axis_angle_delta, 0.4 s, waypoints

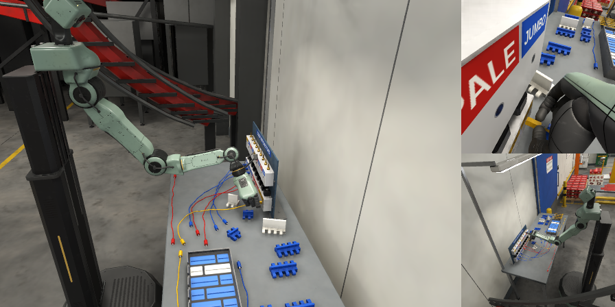R 766 -178 61, 41 15 -90, -5 -98 -19, 1, tips 19 41 129, 24 69 133, 8 54 76, -13 52 67. Base. Camera 387 -1327 885, 19 88 -43, 98 -21 1

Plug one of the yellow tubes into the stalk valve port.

position: -3.8 4.5 2.5; rotation: 0.07 0.18 0.98 7.6; gripper: 1.6; thumb: 0.2 -1.0 0.0; index: -0.1 1.0 -0.2; middle: 0.0 0.0 0.7; ring: 0.0 -0.1 0.7
base: 0.0 0.0 0.0
